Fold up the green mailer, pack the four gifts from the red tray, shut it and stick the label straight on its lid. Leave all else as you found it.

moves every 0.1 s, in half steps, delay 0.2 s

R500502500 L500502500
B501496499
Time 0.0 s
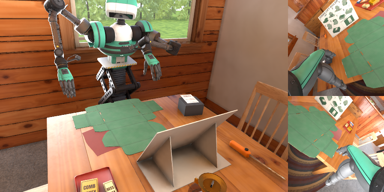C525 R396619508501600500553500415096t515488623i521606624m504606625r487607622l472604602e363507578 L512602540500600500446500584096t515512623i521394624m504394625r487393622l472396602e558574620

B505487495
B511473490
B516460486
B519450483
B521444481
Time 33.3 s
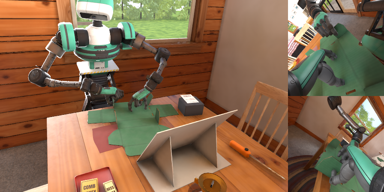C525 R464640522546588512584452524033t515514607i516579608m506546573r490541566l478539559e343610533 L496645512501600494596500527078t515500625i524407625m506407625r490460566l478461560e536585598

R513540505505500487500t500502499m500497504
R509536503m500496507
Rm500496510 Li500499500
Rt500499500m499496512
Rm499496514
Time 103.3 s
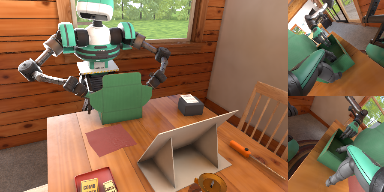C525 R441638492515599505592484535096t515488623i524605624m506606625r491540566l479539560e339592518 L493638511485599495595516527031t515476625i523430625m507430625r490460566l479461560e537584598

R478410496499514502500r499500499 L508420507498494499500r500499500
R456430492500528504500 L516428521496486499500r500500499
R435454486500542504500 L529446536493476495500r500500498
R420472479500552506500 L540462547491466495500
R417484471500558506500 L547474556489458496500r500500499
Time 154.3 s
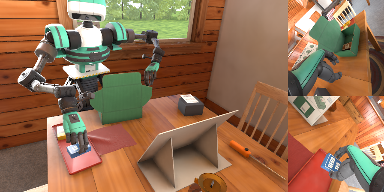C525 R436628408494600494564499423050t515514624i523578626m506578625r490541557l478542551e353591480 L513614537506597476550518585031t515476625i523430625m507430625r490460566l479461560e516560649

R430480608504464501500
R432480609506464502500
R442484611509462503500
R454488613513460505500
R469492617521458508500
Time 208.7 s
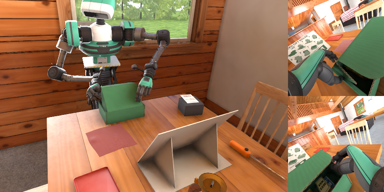C525 R441625498562537431432480429000t518535625i525553626m506547622r490543556l478542551e349618578 L497625504479594474513528595056t513488624i524417626m506417625r490460566l478461560e537555612

Rt499498500i500501499m500503500 Lt504502501
R497502501t499495500i501508500m500508501r500499501l500499501 Lt504503501
R487500519t499491499i500514499m500515502r500499502
R477498534501498503500t498487499i499517499m500519502r500498506l501498505 Lt504503500
R470496534502490507500t498485499i498516499m500521502r500499504l501499504 Lt504503500
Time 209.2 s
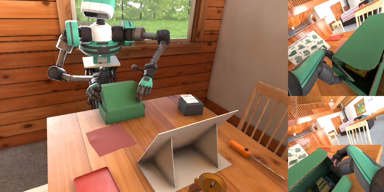C525 R440624500562538431433480429015t517529625i527562626m506556623r490542557l478541551e348618578 L497625504479594474512529595057t514489625i524416625m506417625r490460566l478461560e537555612

R469494520503480514500t499484500i498515500m500519501l501499506e434466495 Lt502500500i500502500m500502500
R470494500506466524500t499490500m500513501r500498503e418442474 Lt501495500i500504500m500504500r500499498l501499498
R471494485510454531500t500495500r500498503l500499504e410418460 Lr500500497
R472494477510446536500i499502500r500499503l500500502e412402456 Lr500500497l501500497
R474490473511444538500r500500502l500500501e425392455 Lt501497500r500500497l500500498
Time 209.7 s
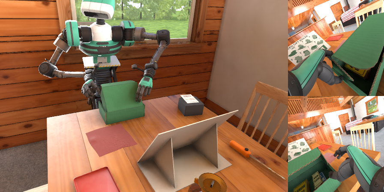C525 R433622504569551448454475415056t515511624i524582625m506582625r490539563l479539559e330607576 L497625504479594474512529595055t514488624i524416625m506420625r490459564l479460558e537556612

R479486471509444540500e442390455 Lt501498500i500503500m500499500l500500498
R484476468506446541500r500501501 Lt501499500r500499499
R492460465504446542500r500501501
R503440463499448542500 Lt501499500r500500501l500500501
R517424461493448542500 Lt501500500i500502500m500499500r500500502
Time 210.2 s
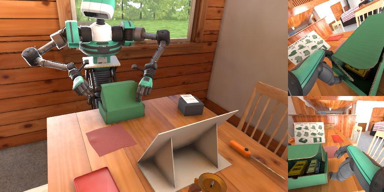C525 R428617498563577486510474404057t515511624i524583625m506583625r490540565l479539560e318582564 L497625504479594474512529595055t514489624i524416625m506420625r490459562l479461556e537556612

R528416466489448541500 Ll500500502
R539424482486450537500
R550442504486456533500 Lr500500501
R562468529482464525500
R572490548480472518500e545494470
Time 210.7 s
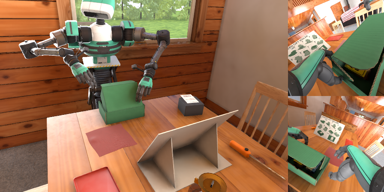C525 R435598494536593499558477422057t515511624i524583625m506583625r490540566l479539560e327570551 L497625504479594474512529595056t514489624i524416625m506419625r490459564l478461558e537556612

R582504554484482509500e549502471
R591506553490490503500e562508470 Lr500500501
R596510551
R598508547
R598510545500500500500
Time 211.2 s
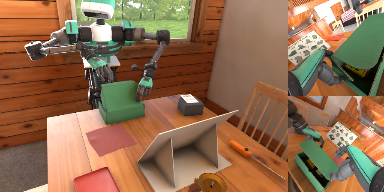C525 R456597507528596493571474435057t515511624i524583625m506583625r490540566l479539560e342571543 L497625504479594474512529595056t514489624i524416625m506419625r490459565l478461558e537556612

R591510542 Ll501500501
R558508528
hold
hold
hold
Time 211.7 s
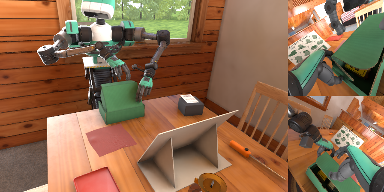C525 R474598516528596493571474435057t515511624i524583625m506583625r490540566l479539560e358575540 L497625504479594474512529595056t514489624i524416625m506419625r490459565l479461559e537556612

hold
hold
R501504496
R502506494
hold
hold
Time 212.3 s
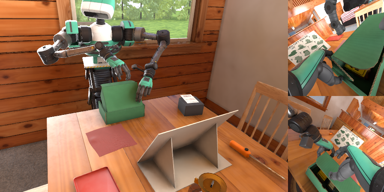C525 R474598516528596493571474435057t515511624i524583625m506583625r490540566l479539560e358575540 L497625504479594474512529595056t514489624i524416625m506419625r490459565l479461559e537556612

hold
R500510496494500493500e489500502
R500516494488500487500
R501528492490500488500
R503536493494500493500
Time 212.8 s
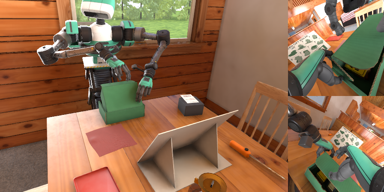C525 R474599515532594489570468436057t515511624i524583625m506583625r490540566l479539560e356576541 L497625504479594474512529595056t514489624i524416625m506419625r490459565l479461559e537556612

R504538489497500497500
R504536489497500497500
R505532487497500497500
R506532485497500497500
R507530481498500495500
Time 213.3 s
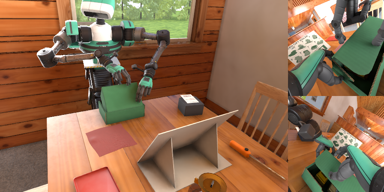C525 R475607513537592485568463437057t515511624i524583625m506583625r490540566l479539560e355581542 L497625504479594474512529595056t514489624i524416625m506419625r490459565l479461559e537556612

R508528479496500494500t499500500
R510524480
R510524480497500497500
R505536487497500497500t499502500
R500546494497500497500r499500503
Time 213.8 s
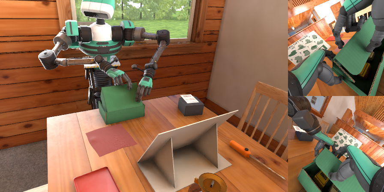C525 R477611509540590482567458439060t515508624i524583625m506583625r490540563l479539560e356584544 L497625504480594474512529595055t513488624i524416625m506419625r490459565l479461559e537556612

R497546501t499506500e492518510
R496542505r500500503e493514508 Lt502502501i500499500m500498500r500501501l500500501
R497538509501500498500t499506500r500500502e493514508 Lt502503501i500499500
R497532509502500501500t499506500
R495520507510500508500 Lt502504501
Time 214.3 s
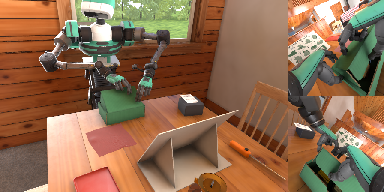C525 R476621510541589481566456439059t515509624i524583625m506583625r490540567l478539560e355589546 L497625504479594474512529595054t514487624i524417625m506418625r490460566l479461559e537556612

R494510504519502518500t500506500
R494506504523500524500t500506500 Lt502505501
R493508506524500528500t500504500m500499499r500500499
R493510508530500535500t500506500i500496500m500495499r500500498l500500499 Lt502505500
R493512514534500536500t500506499i500495500r500500497l501500497 L503518499t502506500
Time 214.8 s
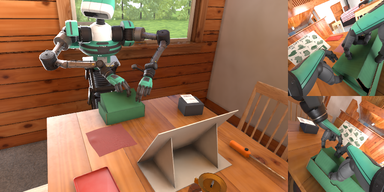C525 R474623513527596494571476434059t515512624i524585625m506587625r490540567l478539560e358583543 L497625504479594474512529595055t514487625i524417625m506417625r490460566l479461560e537556612

R492514521524500526500t500497500i500499500m500495500r500500499l501500500 L507504503
R491518524 L515488506t502506500
R488518526m500496500r500500501l500500502 L519470507t501504500e508472518
R488518527m500496501 L518460509t499498500e508464520
R491522524 L517460511
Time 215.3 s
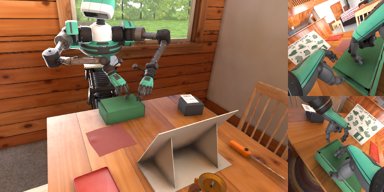C525 R471626518509599510573500432057t515511624i524583625m506584625r490540566l479539559e363580541 L499622505479594474512529595061t517493625i524417625m506417625r490460566l479461560e538553614

R494526517 L518464509t499497500
R497520507 L511480504
L504494501
hold
R499514502
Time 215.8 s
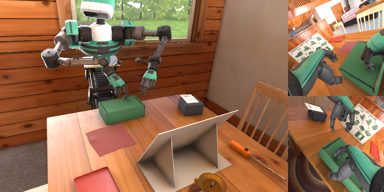C525 R470628521510599509573499432057t515511624i524583625m506582625r490540566l479539560e361581542 L503614507479594474512529595058t516490625i524417625m506417625r490460566l479461560e540549618

hold
Rm500499501
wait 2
L501504498
Rm500500501 L501506498
hold
L501504498
hold
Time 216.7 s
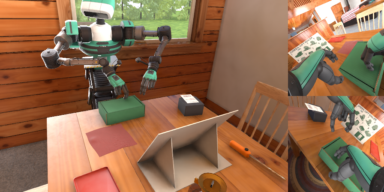C525 R470628521510599509573499432057t515511624i524583625m506582625r490540566l479539560e361581542 L503615506479594474512529595058t516490625i524417625m506417625r490460566l479461560e539549617

hold
Le503510503
Re501496498 Le507530511
Rm501500502 L500504500e508546514
R499514502504500501500 Le506550517
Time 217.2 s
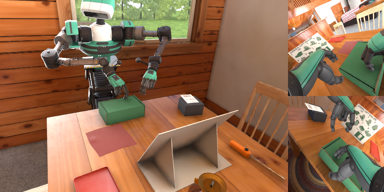C525 R470628521510599509573499432057t515511624i524583625m506583625r490540566l479539560e361581542 L503615506479594474513529595058t516490625i524417625m506417625r490460566l479461560e540552618

Rm500501502 Le503554514
L501502498e501552513
Le498550510
Le497550509
R499514502 Le493552508
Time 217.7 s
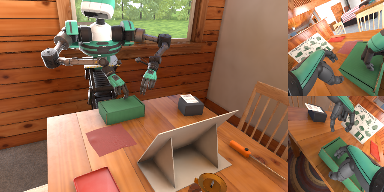C525 R470628521510599509573498432057t515511624i524583625m506583625r490540566l479539560e361581541 L503615506479594474512529595058t516490625i524417625m506417625r490460566l479461560e541565621

Le489552507
Le487552506
Rm500501501 Le483554504
Le480556503
Le476556502
